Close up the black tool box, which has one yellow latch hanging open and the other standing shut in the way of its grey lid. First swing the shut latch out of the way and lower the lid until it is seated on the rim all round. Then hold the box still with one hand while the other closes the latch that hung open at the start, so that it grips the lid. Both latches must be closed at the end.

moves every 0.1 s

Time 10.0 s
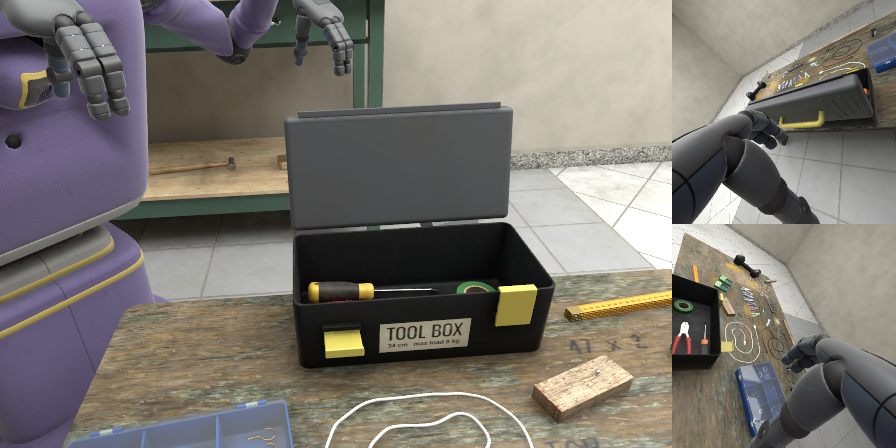C531 R436537368500600500575500434083t517489604i526592607m507592607e382489318 L490553467500600500425500566083t517511604i526408607m507408607e440553531

R499499500 L499498500
R499502500 L499502500
R500510499e505516496 L500509499e502512496
R500519499501500500500e510528493 L500518499e503522493
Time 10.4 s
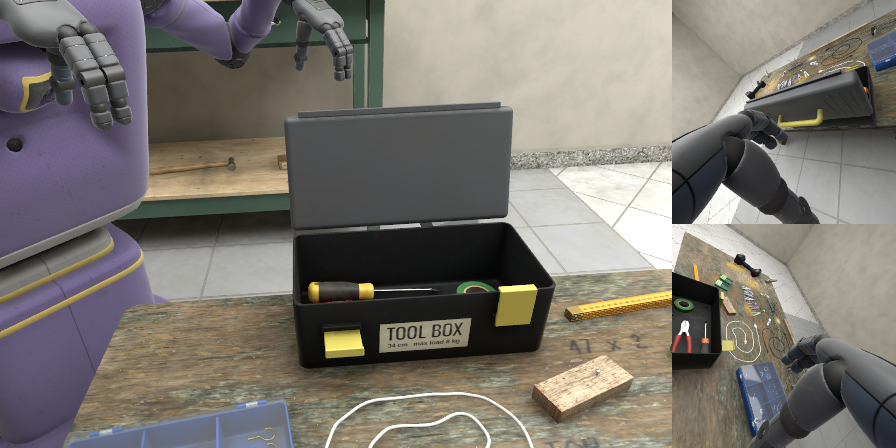C531 R437540368499600501575501434083t517489604i526592607m507592607e383491317 L490557467499600500425499566083t517511604i526408607m507408607e439556531

R500524498e512532493 L500523499501500501500e502528492
R499521500500500500500e511528495 L501523500501500501500e502524493
R498518501e511524496 L502523499501500502500e503519496
R498515501e511522496 L503522497502500502500e506516497
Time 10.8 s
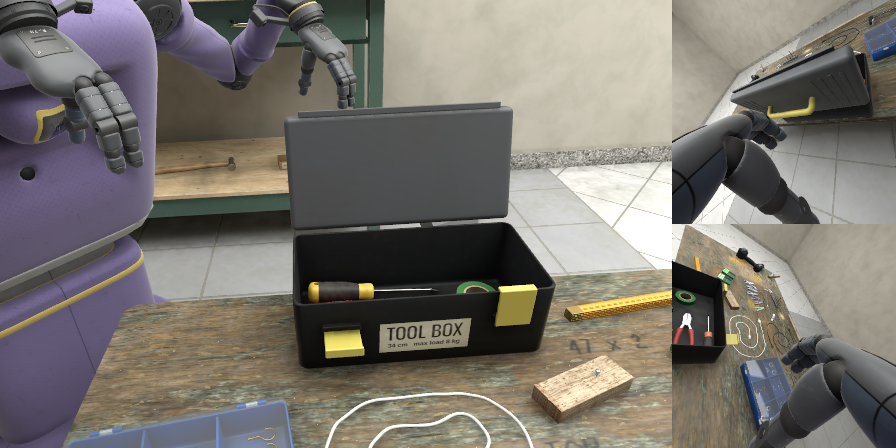C531 R437549368499600501575501434083t517489604i526592607m507592607e388504314 L491567467497600502425497566083t517511604i526408607m507408607e439567528

R497508501499500499500e509517497 L502514497e509513498
R497500501e505508499 L499503499
hold
hold
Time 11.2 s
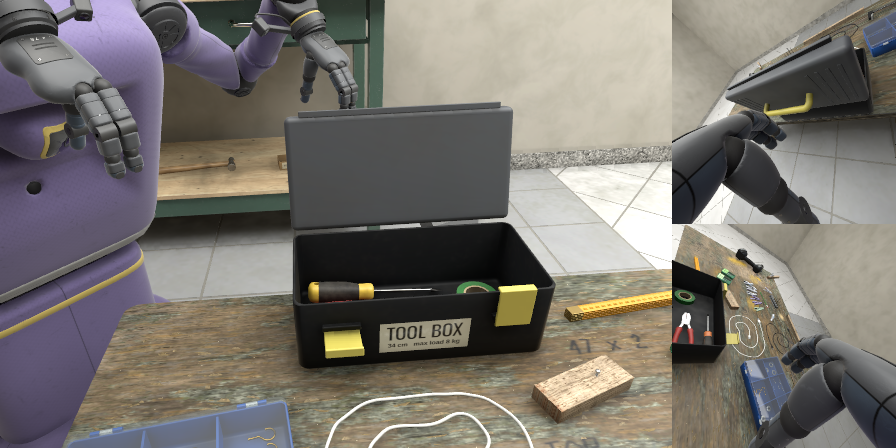C531 R436551368500600500575500434083t517489604i526592607m507592607e390508314 L492570466497600503425496566083t517511604i526408607m507408607e441570527

hold
hold
R500500500501499500500t500504501i500495500m500495500e497498497 L501498500494504501500t500496501i500505500m500505500
R503500500502498499500e496496498 L504497499489509502500
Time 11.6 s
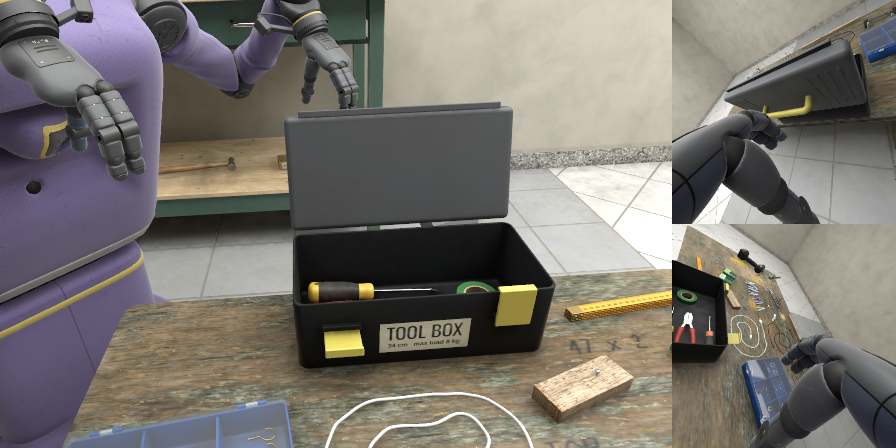C531 R437552369500600501576501435083t517491605i526590607m507590607e390507314 L492570466495600497428498569083t517509605i526410607m507410607e440571527

R509501500502496498500i500495500m500495500e495496496 L509495495484512503500i500505500m500505500
R515502500503495497500t500507501i500495500m500495500e497502496 L515491489480515503500t500493501i500505500m500505500
R521504500504495496500i500495500m500495500e499509495 L520486482479516503500i500505500m500505500
R526506501505495496500t500506500i500495500m500495500 L524480475479515503500t500494500i500505500m500505500
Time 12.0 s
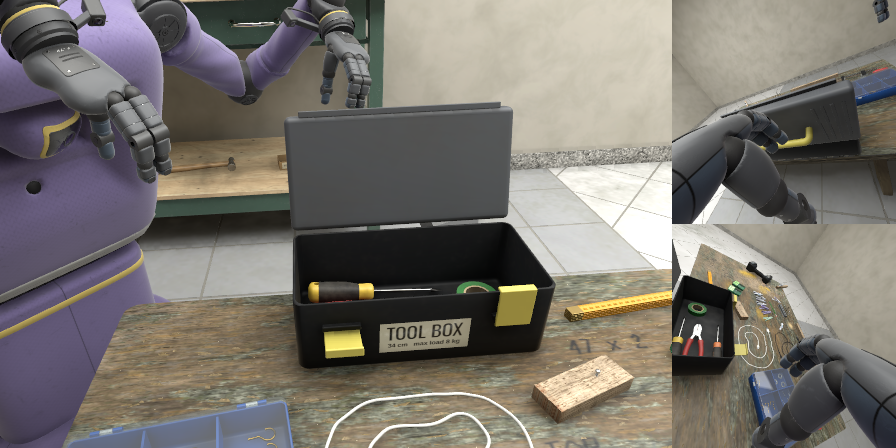C531 R445553368505600506580500440070t517498606i526584607m507584607e389507313 L500566458485595471445516582070t517502606i526416607m507416607e445574523

R531508501505495495500t500504500i500495500m500495500 L527476468481514503500t500496500i500505500m500505500
R534510502505494495500t500503500i500495500m500495500 L529473462483513503500t500497500i500505500m500505500
R535511502505495494500t500504500i500495500m500495500 L529472459486510502500t500496500i500505500m500505500
R534511502504496494500t500504500i500495500m500495500 L527474459489507501500t500496500i500505500m500505500
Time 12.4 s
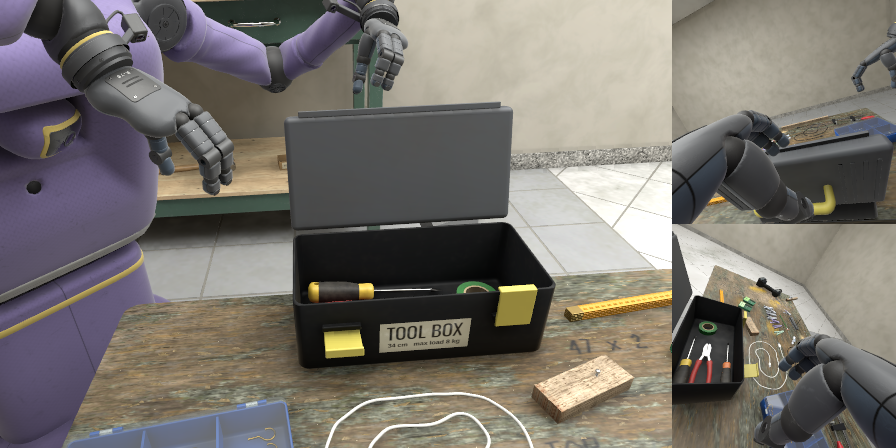C531 R461558369512598514584497446061t517502606i526578607m507578607e391514313 L512555440473584453459534585061t517498606i526422607m507422607e463566518

R530510502503496494500t500504500i500495500m500495500 L523478462492505500500t500496500i500505500m500505500
R525509502503497495500t500504500i500495500m500495500 L519483467495503500500t500496500i500505500m500505500
R523509502503497495500t500504500i500495500m500495500 L517485470497501500500t500496500i500505500m500505500
R522508502503498495500t500504500i500495500m500495500 L515489473t500496500i500505500m500505500
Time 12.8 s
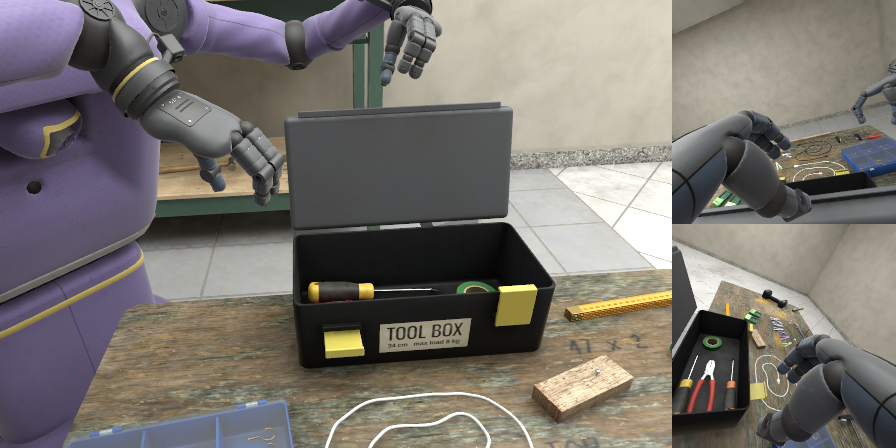C531 R472563369517597518586494450052t517506606i526573607m507573607e394520315 L519549427470581450462538584052t517494606i526427607m507427607e476553514

R520508501503498496500t500504500i500495500m500495500 L514492476t500496500i500505500m500505500
R519508501502498496500t500504500i500495500m500495500 L513494478500499500500t500496500i500505500m500505500e519501477
R520508501502498496500t500504500i500495500m500495500 L513495476501498500500t500496500i500505500m500505500e520516467
R528512503503498494500t500504500i500495500m500495500 L518498466503497499500t500496500i500505500m500505500e525522452
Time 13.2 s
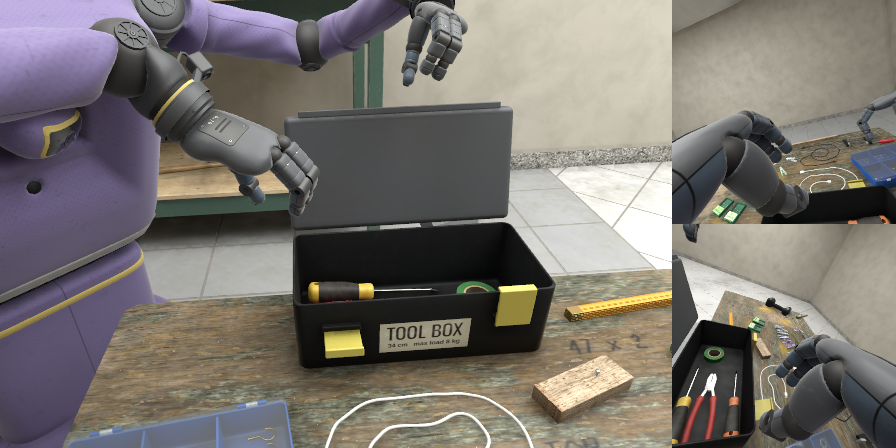C531 R483567369523595522588489453041t517511606i526567607m507567607e397525317 L527546414471582450461537584040t517489606i526433607m507433607e484552505

R537517503504498492500t500504500i500495500m500495500 L524500457506495499500t500496500i500505500m500505500e527513444
R541520503504497491500t500504500i500495500m500495500 L527507453509493498500t500496500i500505500m500505500
R542521503504497491500t500504500i500495500m500495500e512531522 L528514454512491497500t500496500i500505500m500505500
R541523503504498491500t500505500i500495500m500495500 L527524458514488497500t500495500i500505500m500505500
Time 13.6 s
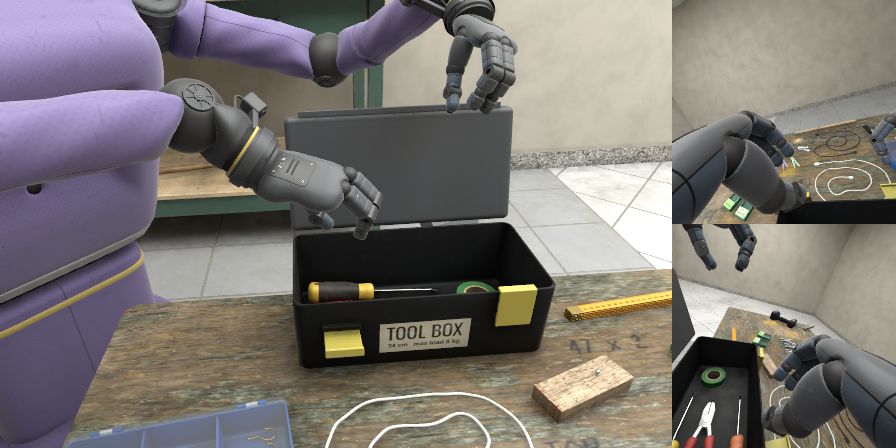C531 R500576370533590527588482456032t517514606i526561607m507561607e403536324 L537550396478588459454528584031t517486606i526439607m507439607e493554482

R539523503504498490500t500505500i500495500m500495500 L526532463516487497500t500495500i500505500m500505500
R535522503503498489500t500505500i500495500m500495500 L523538469518486496500t500495500i500505500m500505500
R530522502503498490500t500505500i500495500m500495500 L520543474520485496500t500495500i500505500m500505500
R521517502503499492500t500505500i500495500m500495500 L514537482518486496500t500495500i500505500m500505500
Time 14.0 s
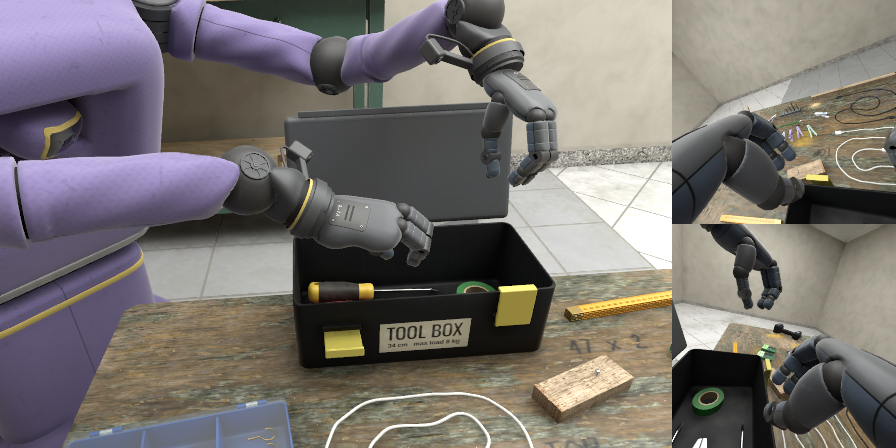C531 R518588370545583533586470457019t517520606i526555607m507555607e408547337 L548569380491598484437507577019t517480606i526445607m507445607e496552465

R511512501502499493500t500505500i500495500m500495500 L507526490515489497500t500495500i500505500m500505500
R504505501t500505500i500495500m500495500 L502513496509493498500t500495500i500505500m500505500
R500501500t500506500i500495500m500495500 L500503499t500494500i500505500m500505500
Rt500506500i500495500m500495500 L499499501t499494500i500505500m500505500
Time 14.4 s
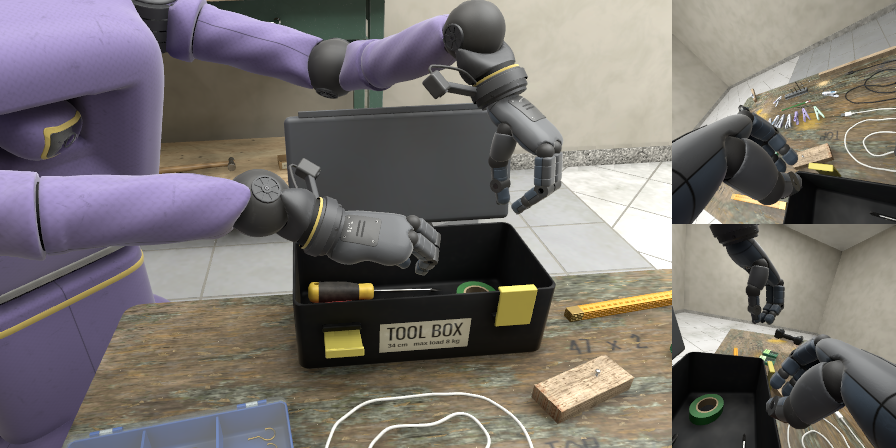C531 R520590370549580534584467458009t517525606i526550607m507550607e408550342 L550574379495600494431501572009t517475606i526450607m507450607e496552459

Rt500506500i500495500m500495500 Lt499494500i500505500m500505500
Rt500506500i500496500m500496500 Lt500494500i500504500m500504500
Rt499506500 Lt500494500
R497498500t499506500 Li500501500m500501500
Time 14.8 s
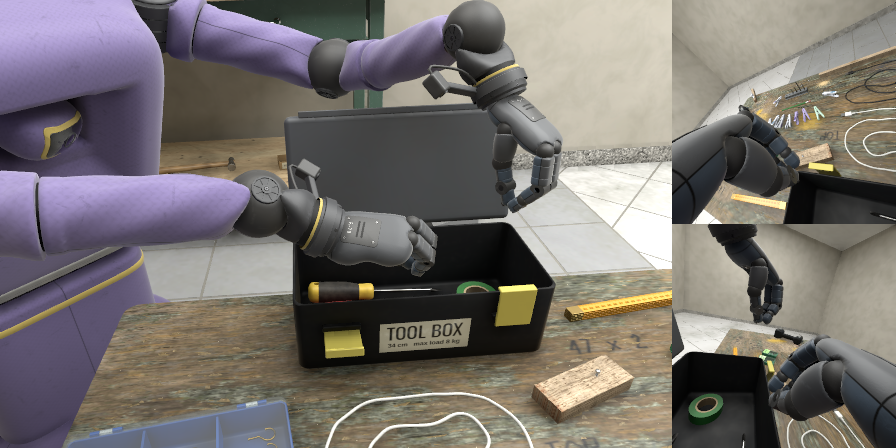C531 R520590370549580534584467458000t517533606i526545607m507545607e408550342 L550574379495600493431501572000t517467606i526455607m507455607e496552459

R496497500t500508497i500494497m500497498 L497497500t501491496i500506497m500504498
R496496500t502520490i500486492m500492496 L497496500t502479490i500514492m500508496
Rt503523488i500484490m500491495 Lt505468481i500522485m500513493
Rt502518492i500488493m500494497 Lt504472485i500519488m500510495
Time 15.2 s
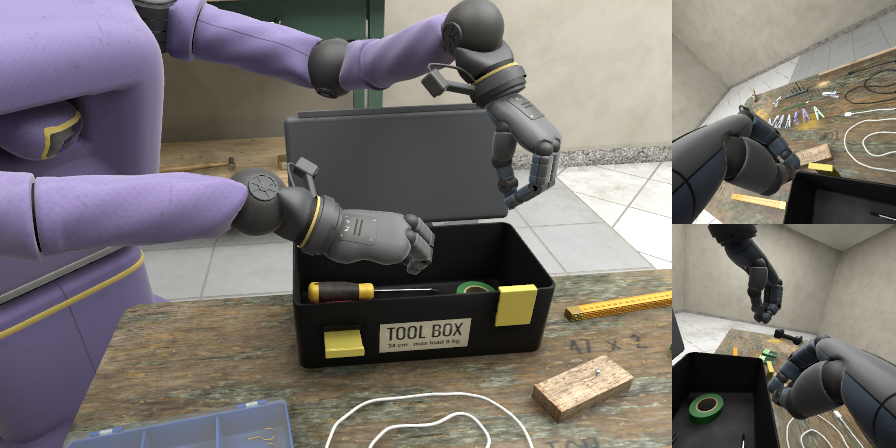C531 R519590370549580534584467458000t517538604i526542605m507542605e408550341 L549574379495600493431501572000t517461604i526459605m507459605e496552459

Rt501509497i500493497m500497499 Lt502481490i500513492m500506497
Rt500501500i500499500m500501501 Lt501489495i500508496m500503499
Rt500499500i500501500 Lt500497498i500503499m500500499e502493501
Rt500500499m500501500 Lt500502500i500499500m500498501e503486505
Ri500499499 L499497500i500499500e503484505
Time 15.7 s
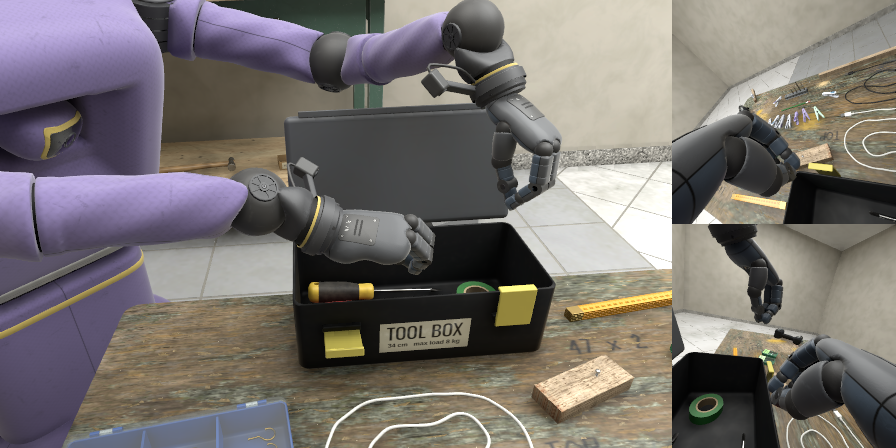C531 R520590370549580534584467458000t517535605i526544606m507544606e408550341 L549574379495600494431501572000t517464604i526457606m507457606e497549461

Lt500501499e503484504
L499498500m500499500e503484504
Le502485503
R498498500 Le502485502
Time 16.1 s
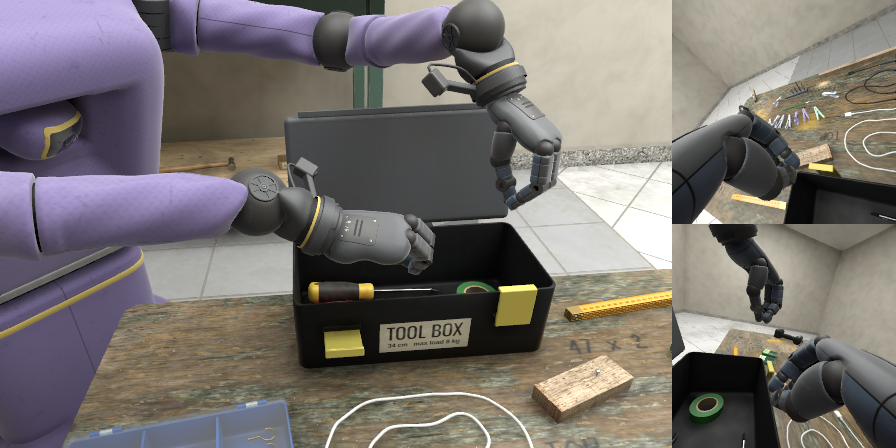C531 R520590370549580534584467458000t517535604i526544606m507544606e408550341 L550574379495600494431501572000t517465604i526457606m507457606e498542464

Lt500499500e502485500
Le501485500
Rt500502500 L498497499499500499500e501484499
L498497499e501485498
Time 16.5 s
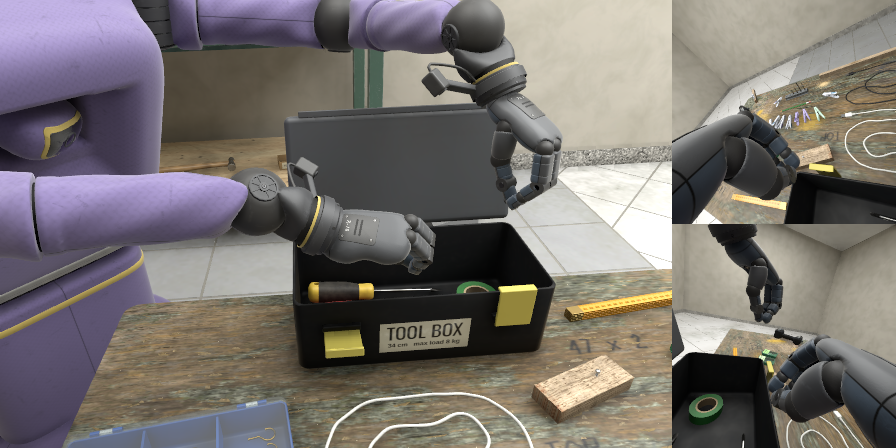C531 R520590370549580534584467458000t517535604i526544606m507544606e408550341 L550574379495600494431501572000t517465604i526456606m507456606e499534465

L499497500500500500500i500501500e501485496
L499498500e501486495
Le500486495
Le500485494
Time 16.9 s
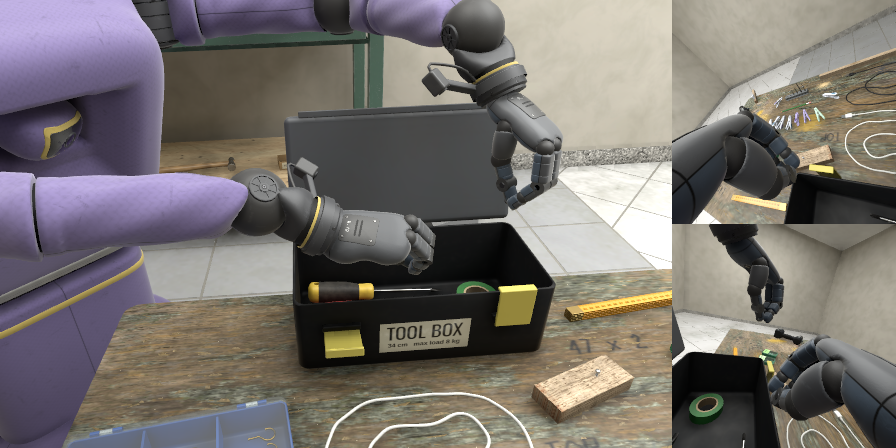C531 R520590370549580534584467458000t517535605i526544606m507544606e408550341 L550574379495600494431501572000t517465604i526456606m507456606e499527465

L498497499e499485494
Lt499499500m500500501e499486493
Ri500498499 L498498499m500501500e499486491
Lt499498500e499488491
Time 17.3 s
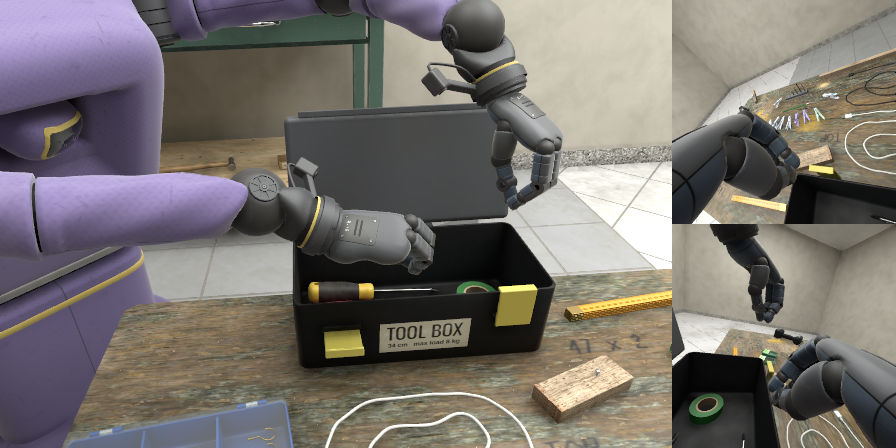C531 R520590370549580534584467458000t517535605i526544606m507544606e408550341 L550574379495600494431501572000t516465604i526457606m507457606e498520464

Li500502499e498487491
L498498499e498488490
Rm500499500 Le498487488
hold
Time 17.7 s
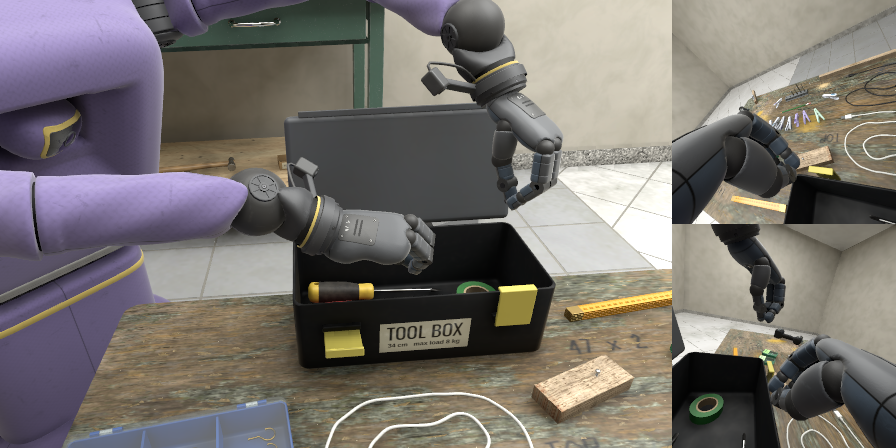C531 R520590370549580534584467458000t517535605i526544606m507544606e408550341 L549574379495600494430501572000t516465605i526457606m507457606e497513462

hold
hold
R498500500 L498501501
R497508498 L498516501499500499500m500499500
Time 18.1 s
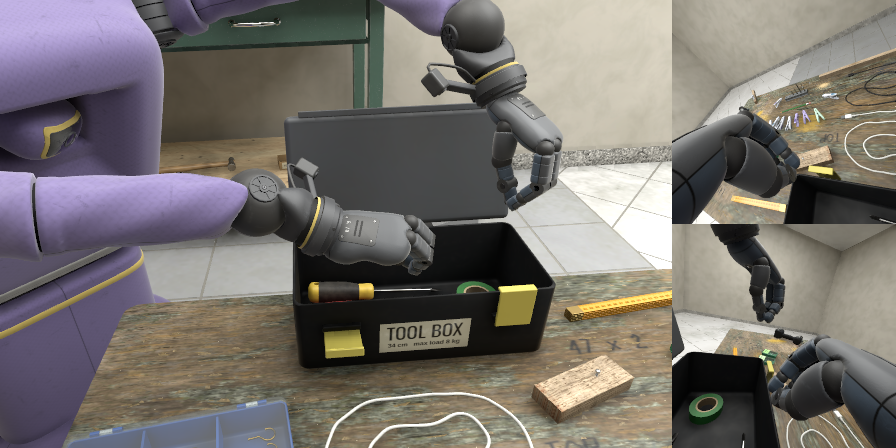C531 R520590370549580534584467458000t517535605i526543606m507543606e408550341 L550574379495600494430501572000t516465605i526457606m507457606e497512461

R497516496500499499500 L499531502m500499500e504523498
R498519497 L499536503m500499500e505529497
R498517499 L499531502500499499500m500499500
R498514500 L499526501m500500501
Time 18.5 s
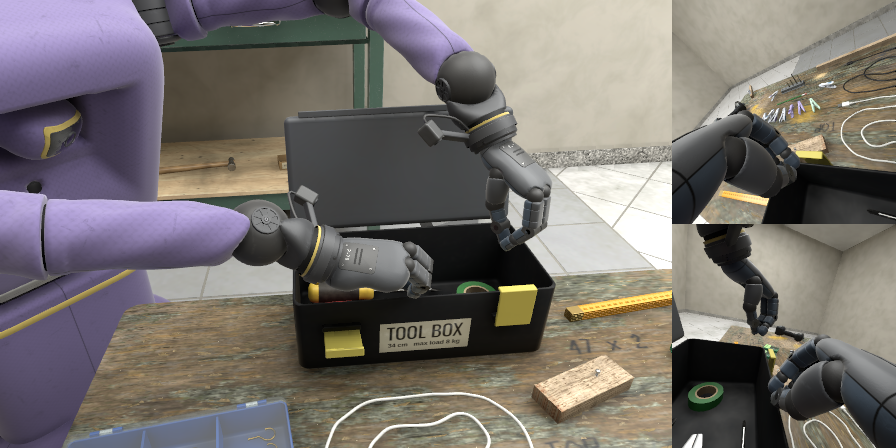C531 R519599369549580534584466458000t517535605i526543606m507543606e407555344 L550590380496600493430503571000t516465604i526456606m507456606e498521461

R497514500 L499522500m500500501
R497513500 L498519500m500501500
R496517498t501513494i500489494m500494497 L498515500m500500499
R496519497t501521489i500481489m500489495 L500512500m500500499
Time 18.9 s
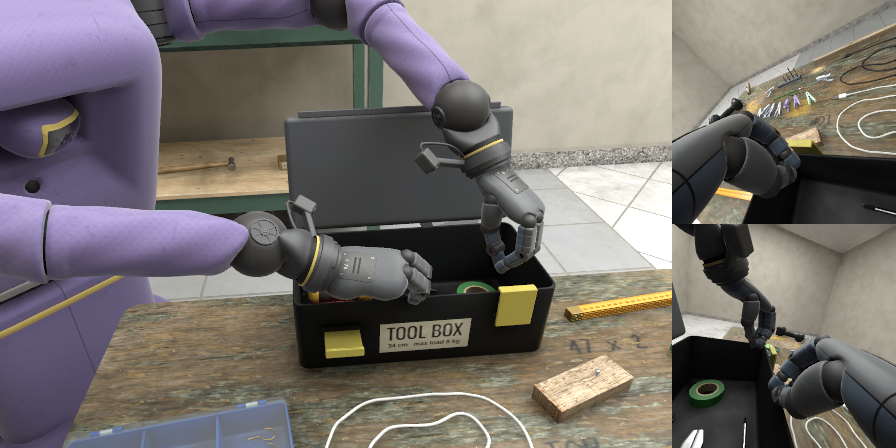C531 R519601369550579535584465459000t518539604i526545606m507545606e407557346 L549597380496600493430503571000t516465605i526457606m507457606e499526459

R495522497t500516492i500483491m500490496 L500509498t500499499m500499500
Rt499509496i500486493m500491496 L500505497
Ri500486493m500492496 L500501496
Rt500509497m500491496 L500500495t500499500
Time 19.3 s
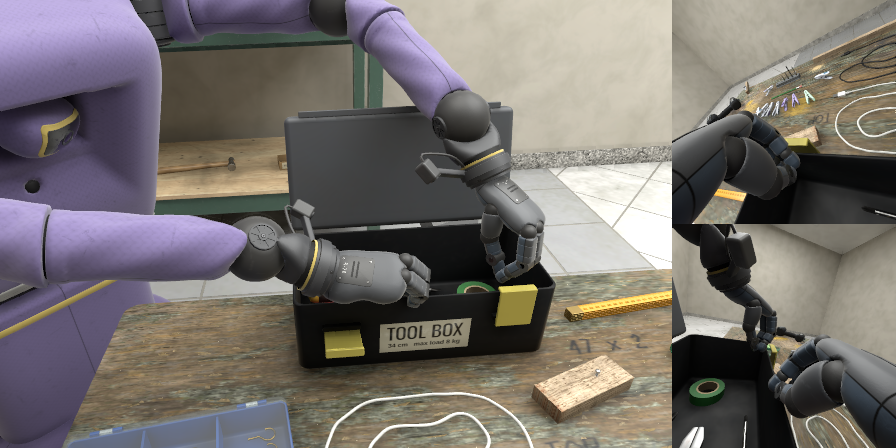C531 R519602369551579535584464459000t519544601i526546607m507546607e407558346 L550600378497600493430503572000t516465604i526457606m507457606e499528457

Ri500485492 L500499494
R496517499t500510495i500484491 L501499494
R497517501t500511495m500490495 L501499492
R496517505t500512494i500483490 L500499491
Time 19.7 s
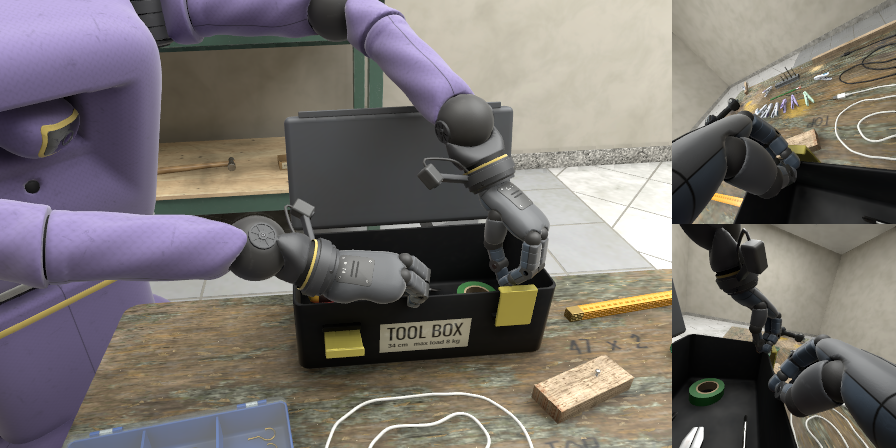C531 R519602369551579534584464459000t519544601i526546607m507546607e407558346 L550601375496600493430502571000t516465605i526458606m507458606e498530454

R496517507i500482490m500489495 L500498491
R496516508t501513493i500481489 L500498488m500498501
Rt501514493m500488494 L499498486
L500500489
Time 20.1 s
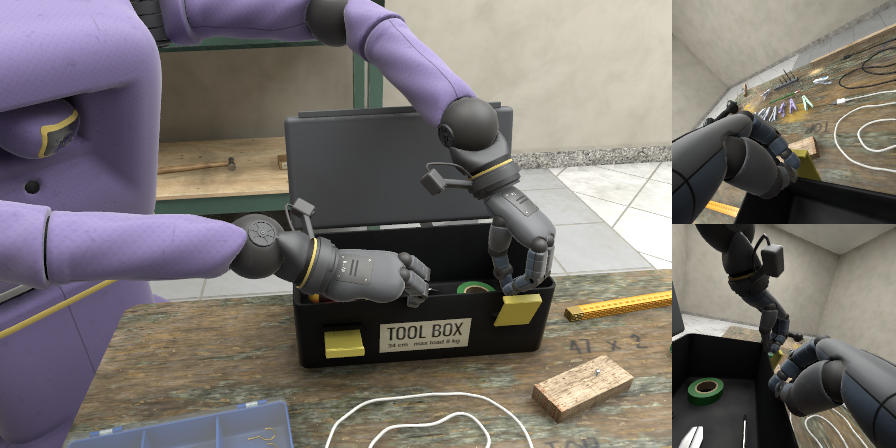C531 R519602369551579533583464458000t519545601i526547607m507546607e407559346 L550600371497600493430503572000t517466605i526457606m507457606e498531450

Rt501515492i500479488m500487494 L501500493
R496516507 L500501493
Rt501516491i500478487 L500500495
Rt501517490i500478486m500486493 L500500498
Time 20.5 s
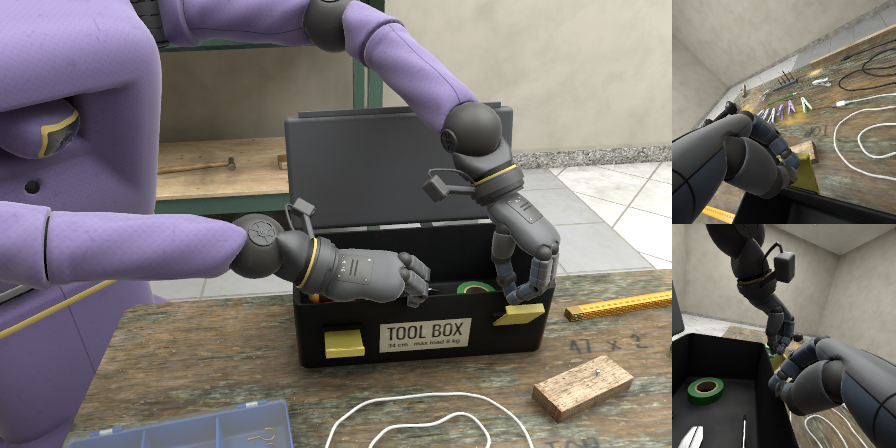C531 R519602369551579533583464458000t519545601i526547607m507547607e407559346 L550601368497600493430503572000t517466605i526457606m507457606e497532447

Rt502518489i500477486
hold
Rt502519488i500476485m500485493
hold
R496516507t502520487i500475484m500485492
Rt503521486i500475483m500484492 L500500501
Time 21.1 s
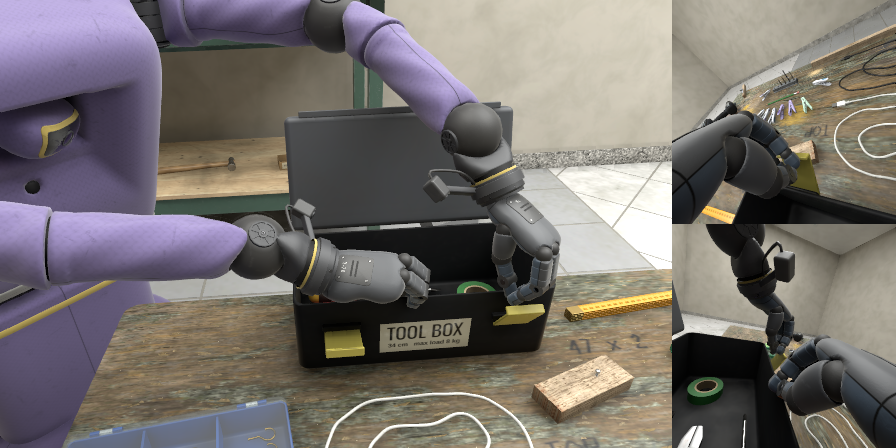C531 R519602369551579533583464458000t518546601i526546607m507546607e407559346 L550601368497600493430503572000t517466605i526457606m507457606e497532447

Ri500474483
Rt503521486m500484492
Rt504521485i500474482m500484491
Rt504522485i500473482 Lt499498499
hold
R496507505t503518488i500476484m500486493 L500495501t499500500i500499500m500497501
R497493502t501504497i500488492m500495496 L500489501t499510501i500489501m500487501
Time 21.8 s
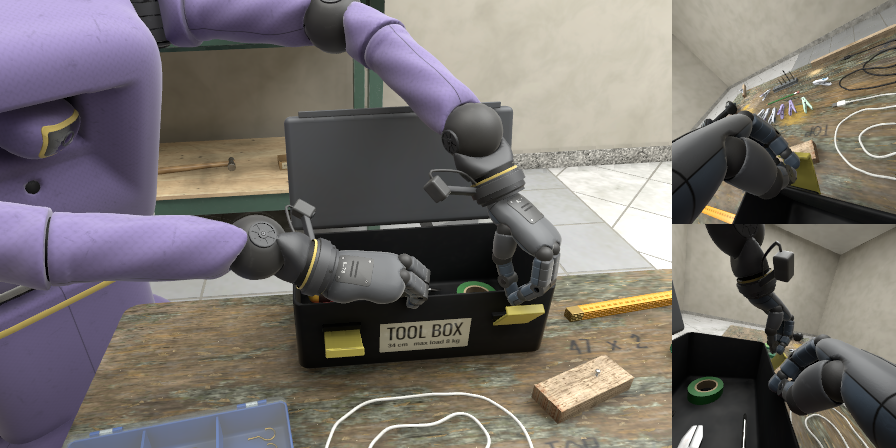C531 R519602369551579534584465458000t518547600i526546607m507546607e407559346 L551601368497600493430503572000t516465604i526457606m507457606e497532447

R497479500t499485504i500504498m500506499 L497476505502498503500t499521501i500478501m500481501e500485502
R496467499501499502500t499481504i500510500m500510500 L492459511505495508500t500523500i500476500m500479500e501477503
R493472495501499503500 L488450519507492513500t500517500m500483499e499473507
R491487492501499503500t500487503i500506501m500506501 L486453529508489516500t501509500m500490499e498474512
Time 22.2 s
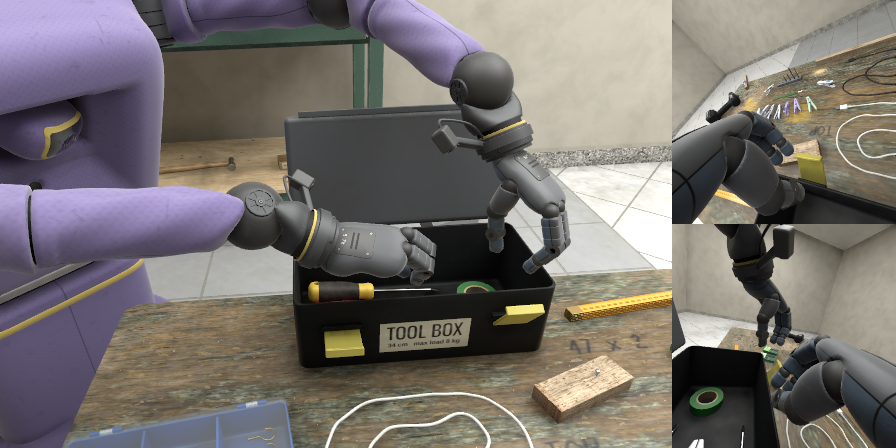C531 R518593369548580535585467459001t517534604i526551606m507551606e407551339 L550589372489599498426494568032t516484605i526437607m507437607e498522451

R491498490501499502500 L485455536508488517500e498475516
R490501490501498502500 L484456539508487516500
R490503490501498502500 L485458540508486515500
R490502489501499502500 L486457543507485515500
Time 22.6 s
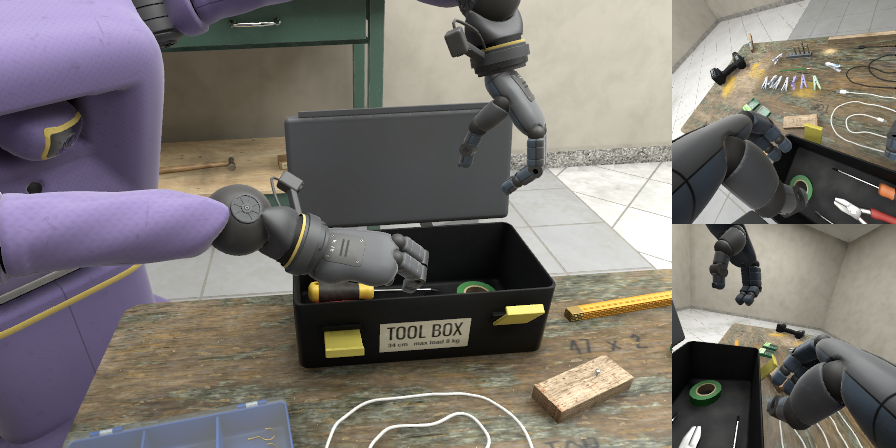C531 R514593364544582537587471460013t517526605i526555606m507555606e405550332 L543567391463593506419465547044t516490606i526430607m507430607e497510462

R490503490501499502500e494506492 L486460545507483515500
R490504489500499502500e493508492 L486464547507481516500
R489506487 L487468548506480516500
R488506486500500501500 L488474549505478516500
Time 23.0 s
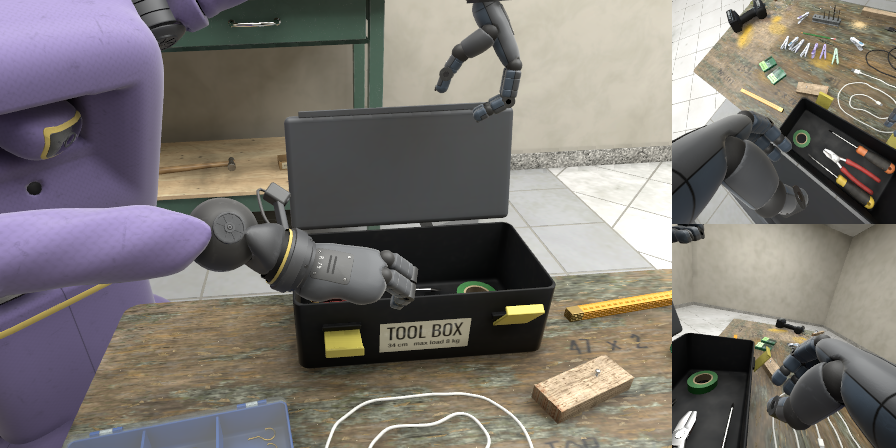C531 R510595359542583538588474461013t517526605i526555606m507555606e401552327 L538551411442582502420443518044t516490606i526430607m507430607e494504473

R488505487501499502500 L488482546503477516500
R488505487 L488491543502477516500
R489505487 L487501540502477516500
R489506488 L487510536501476516500
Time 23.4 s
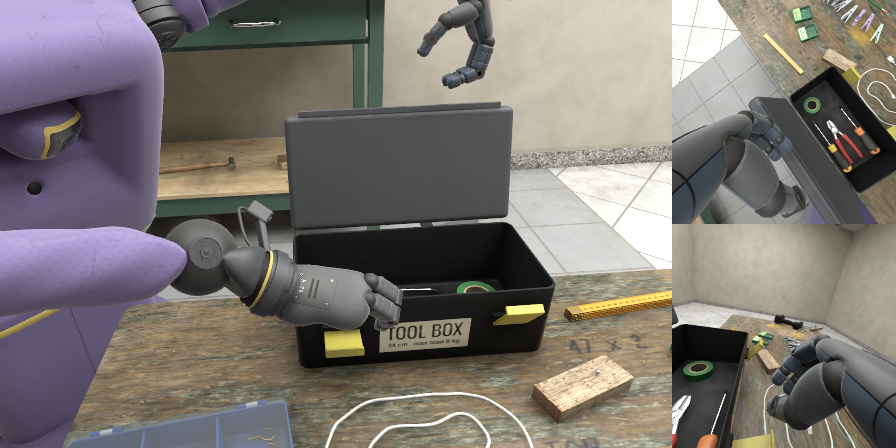C531 R506597354540583539589476461013t517526605i526555606m507555606e397553322 L534546428429569484432427492044t516490606i526430607m507430607e492507487

R489505488500500501500 L487519532499476515500e495523529
R488505489 L487527528498477515500e494527528
R489505489 L487537523497477515500
R489506488 L486545518496477515500
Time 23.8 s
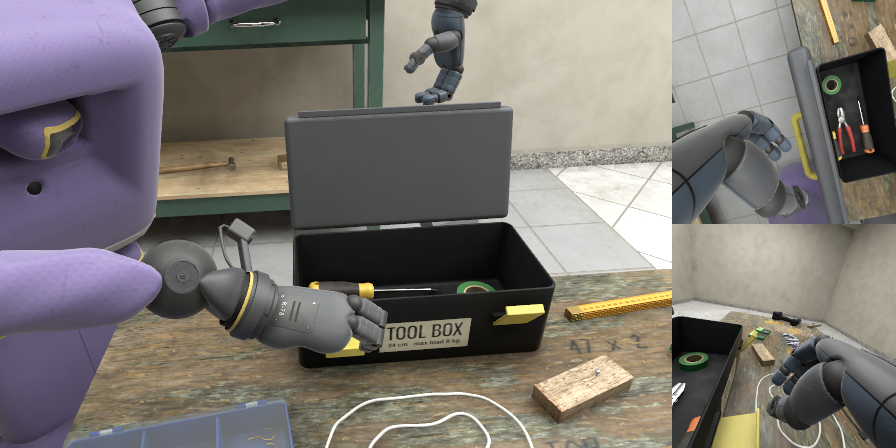C531 R501600349539583539589476461013t517526605i526555606m507555606e393554317 L529558442426549453461413471044t516490606i526430607m507430607e489518501

R489505490499500499500 L486550513495477515500
R490506492 L487553507494477515500
R492508493 L489548502494479514500
R495507497 L492534499494483511500
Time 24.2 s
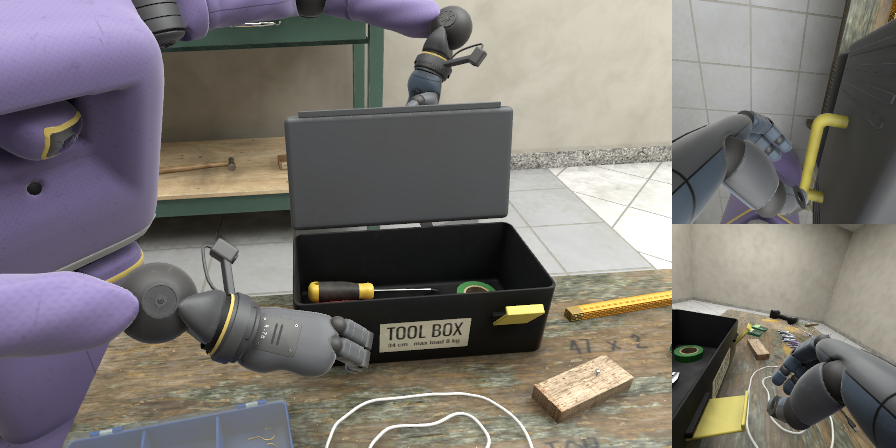C531 R497603345540583538589475461013t517526605i526555606m507555606e389557315 L524578445436530429490405469044t516490606i526430607m507430607e484528509

R496505499 L495519497496489507500
L498506498499495503500
R498499500500501500500
hold
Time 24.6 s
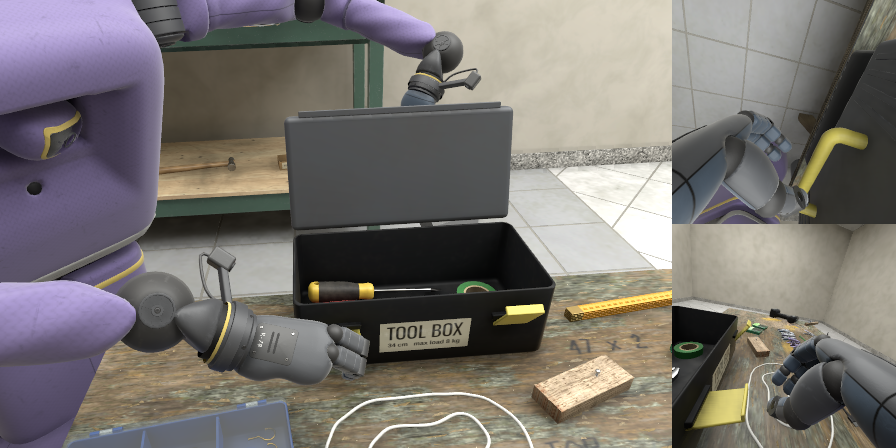C531 R496605344540583538589475461013t517526605i526555606m507555606e388558315 L523585444444521420503404473044t516490606i526430607m507430607e484529510

hold
R499499500 L498498500
L498498499t500493500i500505500m500505500
L495498491499501499500
L492499482499502499500i500505500m500505500
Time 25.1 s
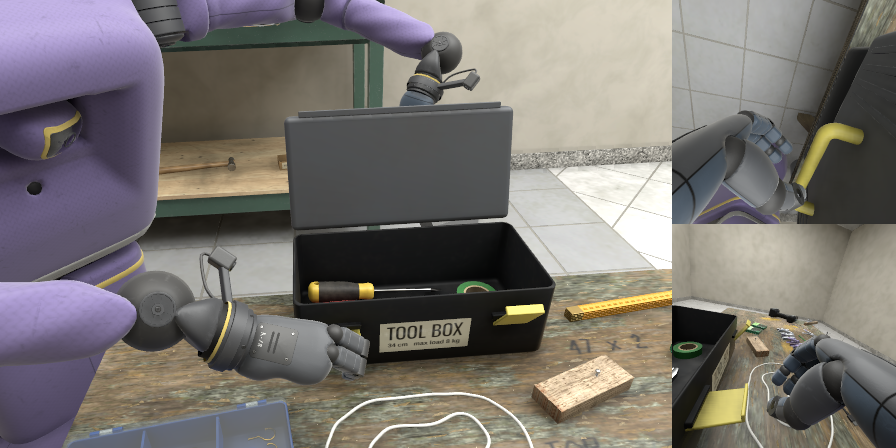C531 R496605344540584538589476461013t517526605i526555606m507555606e388558315 L522585441443521420502404474035t516485606i526434607m507434607e484529510

L490500480t500496500i500505500m500505500
L489501481t500496500i500505500m500505500
L489501485i500505500m500505500
L491501488t500496500i500505500m500505500
